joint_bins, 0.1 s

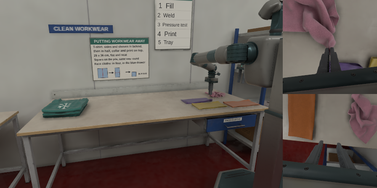R joints 88 51 -91 111 88 -84 -29, 574 -261 974, 3 7 -100, 100 -2 2, 46. L joints 85 7 -106 68 91 -72 -14, 680 -12 848, 0 0 -100, -97 -23 0, 4. Torso joints 743. Base. Camera -856 1016 1285, 95 -19 -24, -20 -98 -2

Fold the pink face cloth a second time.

125 132 130 131 128 136 129 91 134 128 128 129 133 125 128 10 129 128 128 128
